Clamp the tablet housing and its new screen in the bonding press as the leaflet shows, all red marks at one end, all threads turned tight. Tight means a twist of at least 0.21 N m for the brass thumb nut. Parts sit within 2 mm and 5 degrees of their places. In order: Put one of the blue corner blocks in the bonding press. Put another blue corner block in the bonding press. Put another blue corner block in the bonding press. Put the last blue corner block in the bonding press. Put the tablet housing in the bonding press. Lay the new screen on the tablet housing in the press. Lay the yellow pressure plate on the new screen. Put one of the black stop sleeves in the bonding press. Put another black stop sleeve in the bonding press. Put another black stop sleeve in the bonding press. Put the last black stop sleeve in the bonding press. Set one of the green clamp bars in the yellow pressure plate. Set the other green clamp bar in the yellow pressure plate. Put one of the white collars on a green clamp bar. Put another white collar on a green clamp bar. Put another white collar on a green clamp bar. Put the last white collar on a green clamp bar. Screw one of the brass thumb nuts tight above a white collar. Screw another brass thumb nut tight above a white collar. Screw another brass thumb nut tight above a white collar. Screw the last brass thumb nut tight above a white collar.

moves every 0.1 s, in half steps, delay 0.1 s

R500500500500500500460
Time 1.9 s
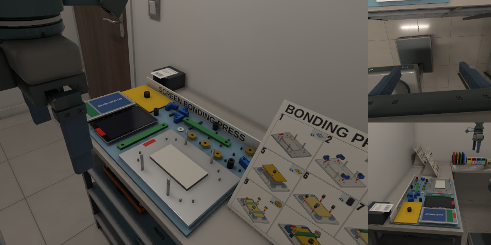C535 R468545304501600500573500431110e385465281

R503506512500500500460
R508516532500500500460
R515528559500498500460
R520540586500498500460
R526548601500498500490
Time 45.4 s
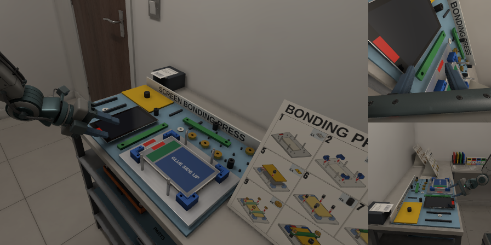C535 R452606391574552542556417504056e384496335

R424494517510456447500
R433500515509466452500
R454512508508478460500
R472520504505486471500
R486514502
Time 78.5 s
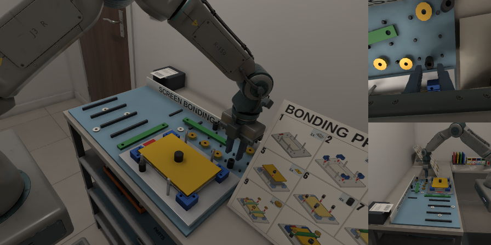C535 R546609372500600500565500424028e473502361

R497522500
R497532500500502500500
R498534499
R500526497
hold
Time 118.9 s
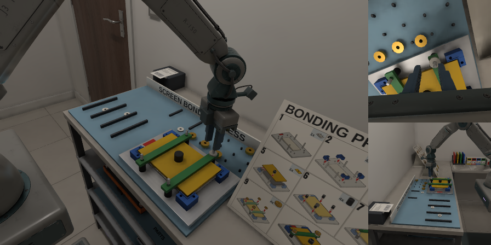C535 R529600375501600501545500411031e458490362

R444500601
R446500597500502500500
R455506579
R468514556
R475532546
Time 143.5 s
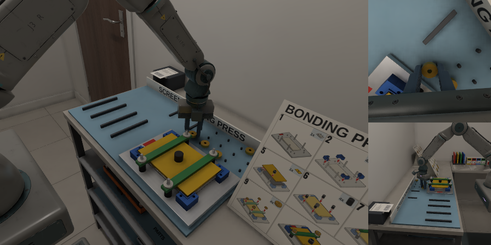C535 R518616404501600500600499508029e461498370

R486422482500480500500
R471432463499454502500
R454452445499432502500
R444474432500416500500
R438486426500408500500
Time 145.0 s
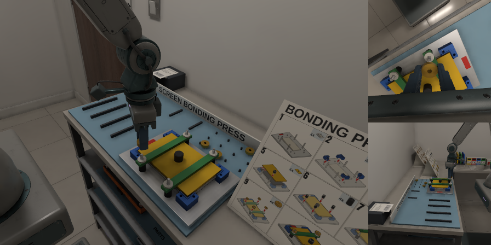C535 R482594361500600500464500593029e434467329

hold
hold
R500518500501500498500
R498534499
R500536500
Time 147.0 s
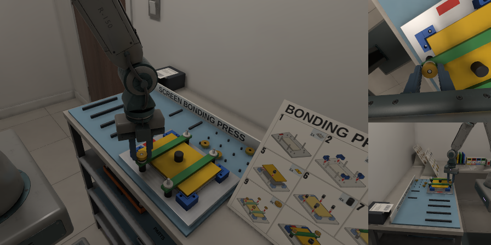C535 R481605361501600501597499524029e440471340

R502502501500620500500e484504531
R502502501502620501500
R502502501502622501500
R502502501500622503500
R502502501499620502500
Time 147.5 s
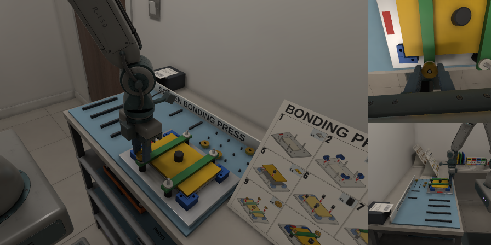C535 R482605361501600501564500423029e436472346

R502502501500620500500
R502502501500620500500
R502502501500620500500e481510538
R500502500500620500500
R500502500500620500500
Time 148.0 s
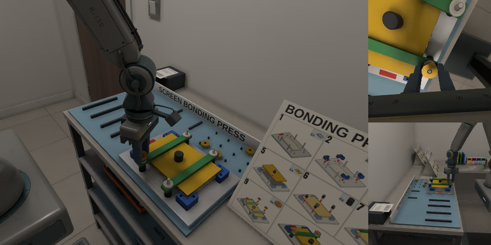C535 R482605360500600500458500409029e432474355

R499502502500620500500
R499502502500620500500
R499502502500620500500e475524549
R499502502500620500500
R499502502500620500500
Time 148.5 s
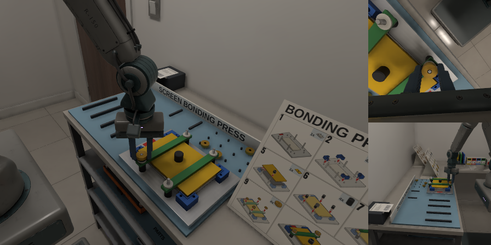C535 R481605360500600501400500498029e426478366

R499502502500620500500
R499502502502622501500
R499502502502620501500e475544559
R499502502499620502500e470558570
R500502503499612502500
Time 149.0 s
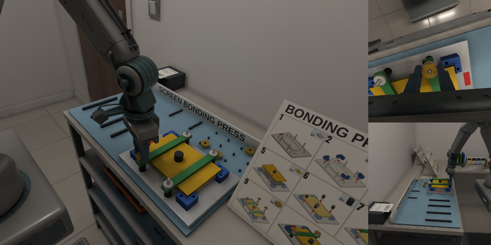C535 R481605360500600501455499590029e420486379

R500502503500570500505
R500502503500526500500
hold
hold
hold
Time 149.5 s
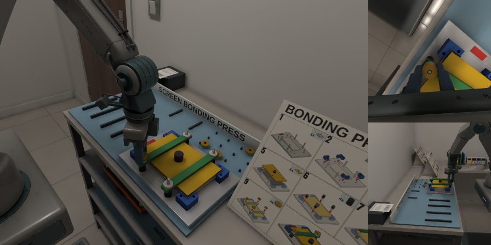C535 R481605360500600501508499600027e416493387

hold
R502502501500500500512
R503500500500492500500
R503500500500450500500
R500500500501404498500e515468466
R500500500501384498500
R500500500500382500500
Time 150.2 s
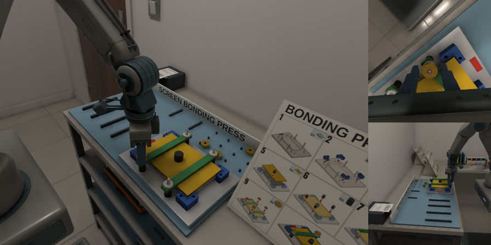C535 R481605360500600501471499596039e418490383

R502498501500382500500
R502498501501382498500
R500500500501380498500
R498500499500380500500
R500500500500382500500
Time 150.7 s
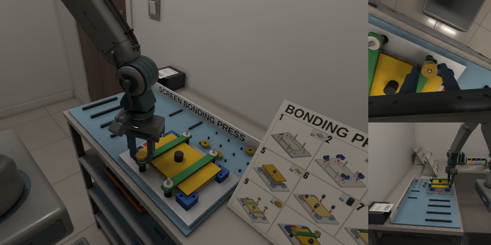C535 R481605360500600501401500516039e425480369

R500500500501382498500
R500500500501382498500
R500498500500382500500
R500498500500382500500
R500500500500382500500e515492471
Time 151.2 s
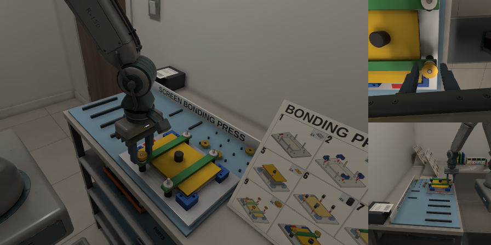C535 R481605360500600501443501418039e431474357

R500500500500382500500
R500500500501382498500
R500500500501382498500
R500500500500382500500
R500500500498382499500
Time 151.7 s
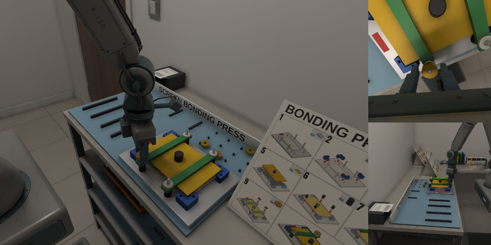C535 R481605360501600501549501413039e435472348

R500500500500382500500
R498500499500382500500
R500500500501382498500
R500500500501382498500
R501500498500382500500
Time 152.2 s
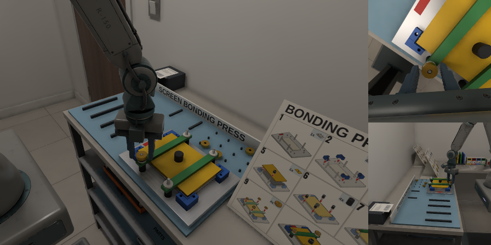C535 R481605361501600501600499506039e439471341

R500500500500382500500e511500486
R500500500500382500500
R498500499500380500500
R501500498500390500500
R500500500501432498500
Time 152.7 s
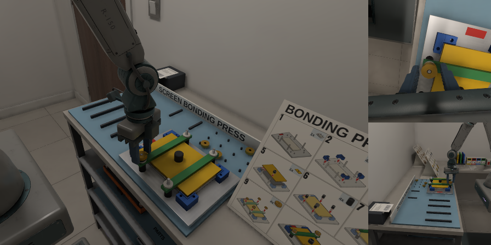C535 R481605361500600501537499593039e442471336

R499500502501476498500
hold
hold
R501500498500500500495
hold
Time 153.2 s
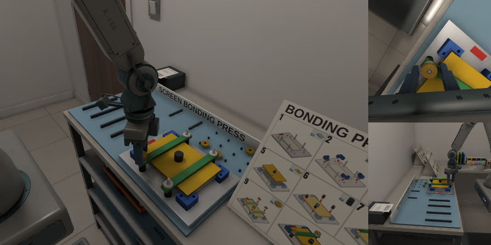C535 R481605361501600501508499600039e443471334

R500500500500500500495
hold
R500500500500502500495
hold
R500500500500508500500
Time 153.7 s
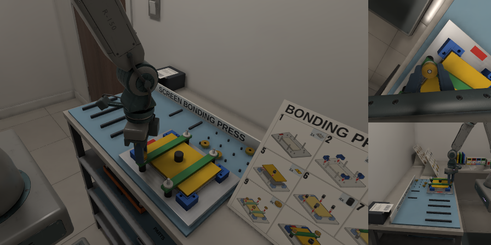C535 R481605361501600501508499600027e443471334

R500500500500548500500
R500500500500592500495
R500500500499612502500
R500500500499616502500
R500500500500616500500
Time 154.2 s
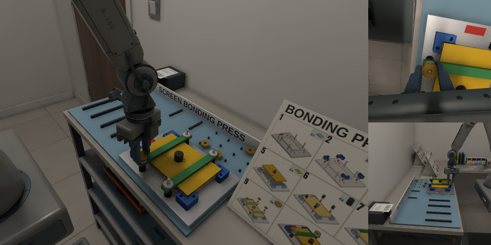C535 R481605361501600501561499579027e442471337

R500500500500616500500
R500500500502616501500
R500500500502616501500e485502526
R500500500499616502500
R500500500499616502500
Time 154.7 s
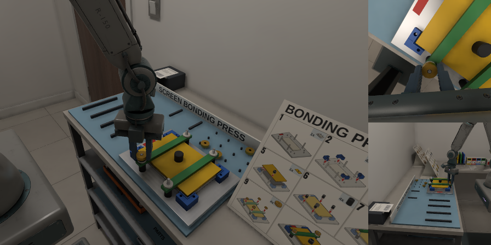C535 R481605360501600501598499482027e438471343

R500500500502616501500
R500500500502616501500
R500500500502616501500
R500500500500616503500
R500500500500614503500
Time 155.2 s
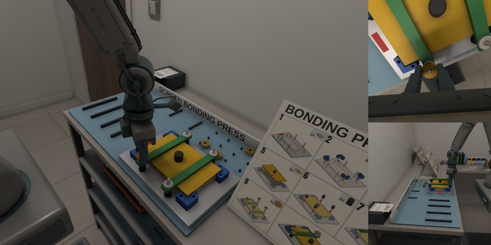C535 R482605360501600501529500404027e434473350

R500500500502616501500e481510536
R500500500500616500500
R500500500500616500500
R500500500500616500500
R500500500500616500500
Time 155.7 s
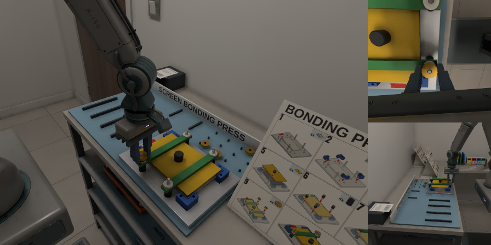C535 R482605360501600501428501431027e429475360

R500500500499616502500
R500500500500616503500
R500500500502614501500
R500500500499614502500e475534553
R500500500499616502500
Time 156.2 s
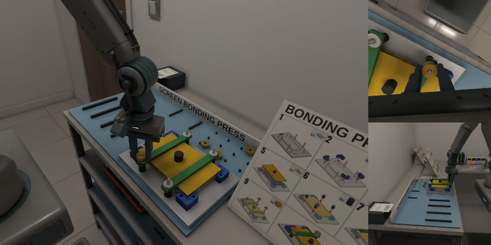C535 R481605360501600501405500532027e424481371

R500500500499616502500
R500500500500616500500
R500500500500616500500
R500500500499616502500e481548551
R500500500499608502500
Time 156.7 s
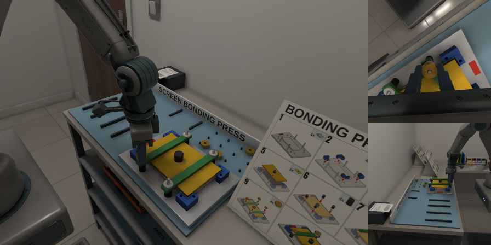C535 R481606360501600501485499599027e417491385

R500500500500568500500
hold
hold
R500500500500500500500
hold
R500500500500500500512
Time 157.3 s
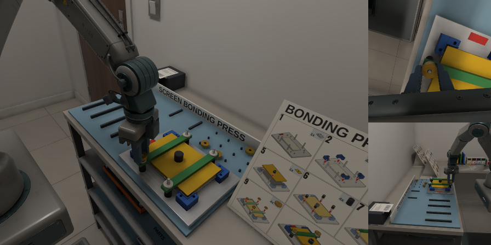C535 R481606360501600501536499593027e415497391

hold
hold
hold
R500500500500492500500
R500500500500450500500
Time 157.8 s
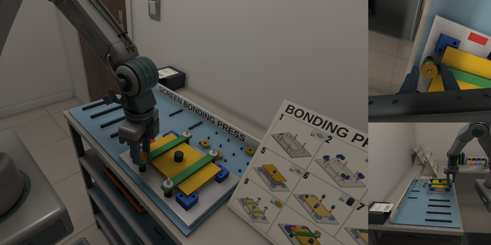C535 R481606360501600501536499593039e415497391

R501500498500406500500
R501500498500384500500e519460459
R500500500500380500500
R499500502501382498500
R500498500501382498500
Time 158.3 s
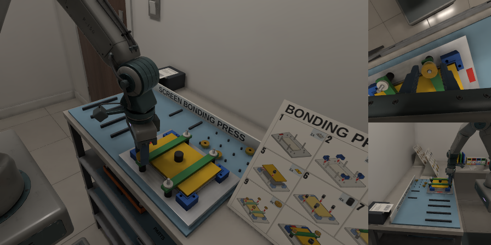C535 R481606360500600501447500585039e419489382

R500498497500382500500
R500500500500382500500
R500500500501380498500
R500500500501380498500e520476457
R500500500500382500500
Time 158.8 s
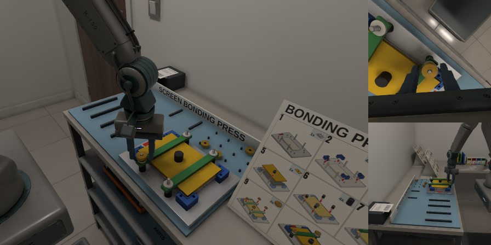C535 R482606360501600501401501489039e426479367

R499500502498382499500
R500498500501382498500
R500498500500382500500
R500500500500382500500
R500500500500382500500
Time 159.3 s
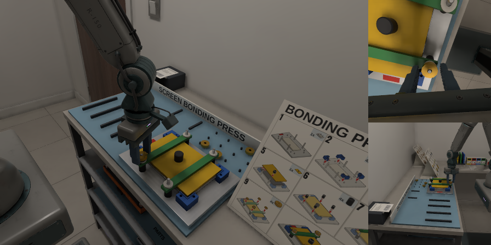C535 R482606361501600501467501406039e431474356

R498500499500382500500
R500500500501382498500
R500500500500382500500
R500500500500382500500
R500500500500382500500
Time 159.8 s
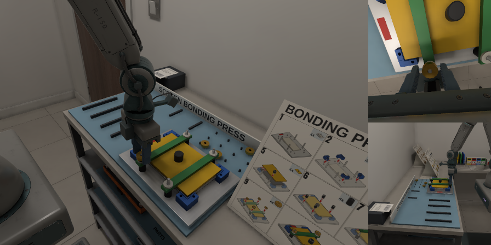C535 R481606361500600501570500429039e436472347

R500500500501382498500
R500500500501382498500
R498500499498382499500e509498484
R500500500498382499500
R500500500500382500500
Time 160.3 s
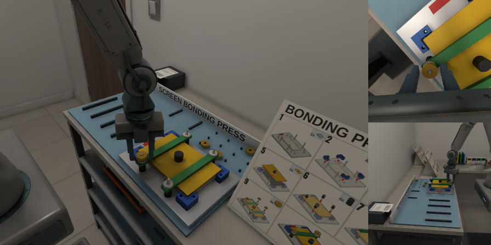C535 R481606361501600500595499533039e440471341

R501500498500382500500
R501498498500390500500
R500498500500430500500
R500500500
hold
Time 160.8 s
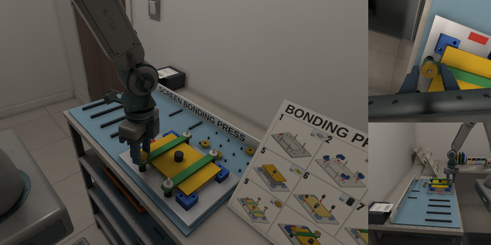C535 R481605361501600500536499593039e443471336

hold
R500500500500500500495
hold
R500500500500500500495
hold
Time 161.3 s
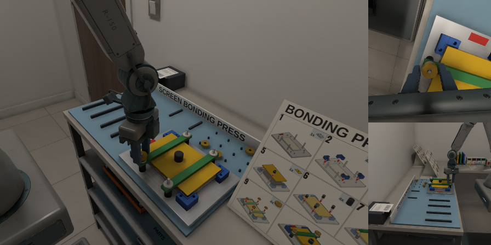C535 R481606361501600500536499593029e443471336

R501500498500500500495
hold
R500500500500508500500
R500500500500546500500
R500500500500588500495
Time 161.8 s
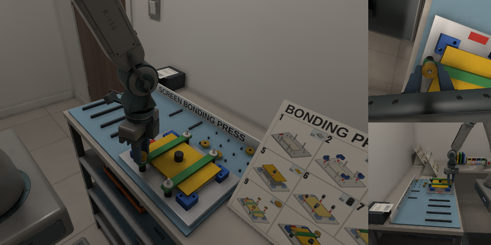C535 R481606361500600500542499591027e443471336

R500500500500608500500e485500524
R500500500500612500500
R500500500500612500500
R500500500500610500500
R500500500500610500500
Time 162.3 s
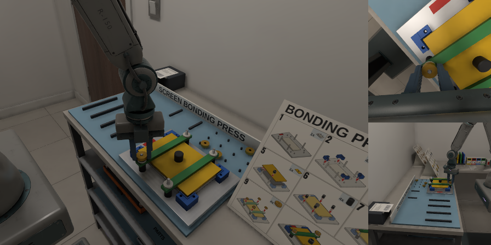C535 R481606361500600500599500512027e440471341

R500500500500610500500
R500500500500610500500
R500500500500612500500e484504528
R500500500500612500500
R500500500500610500500
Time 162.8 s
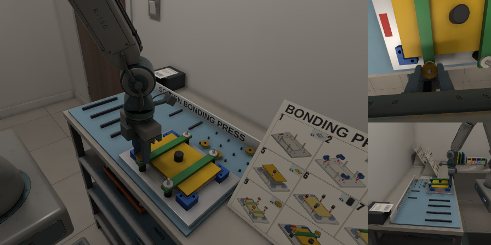C535 R482606360501600500560500420027e436472348

R500500500502610501500
R500500500502610501500
R500500500500610500500e482510534
R500500500502612501500
R500500500502612501500
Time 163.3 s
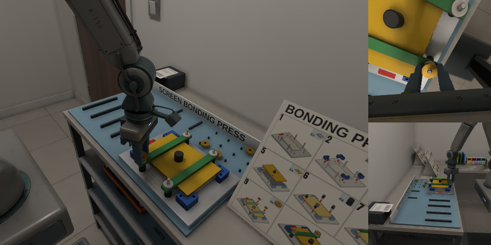C535 R482606360501600501461501408027e432474355

R500500500500610500500
R500500500500610500500
R500500500500610500500e478520546
R500500500500610503500
R500500500500612503500
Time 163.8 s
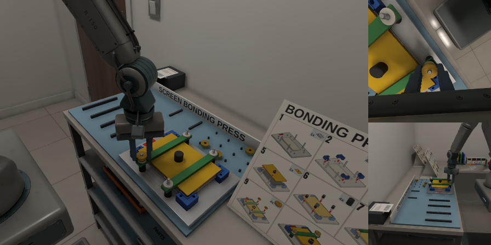C535 R482606360501600501401501488027e427478365

R500500500499612502500
R500500500499610502500
R500500500499610502500
R500500500499610502500e476540552
R500500500499610502500
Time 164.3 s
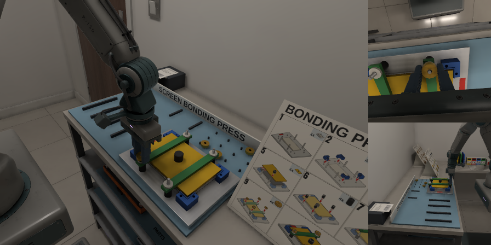C535 R481606360501600501440500580027e421485378

R500500500500608500500
R500500500500588500500
R500500500500564500500
R500500500500536500500
hold
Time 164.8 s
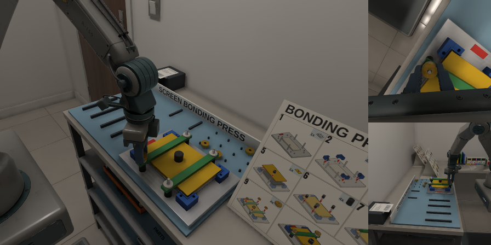C535 R481606360501600501514499599027e416494388

hold
R500500500502502501513
hold
hold
hold
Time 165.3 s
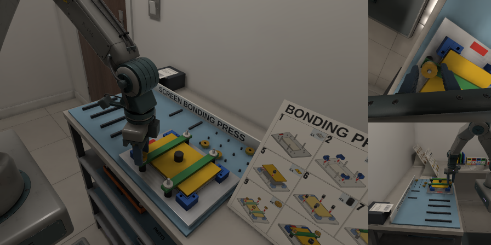C535 R482606360501600501516499599040e417495388

R500496500
R503478502500494500500e487496498
R511460508498480499500e483488490
R527466521498450499500e503482482
R546484532500422500500e530484480
R558496539500408500500
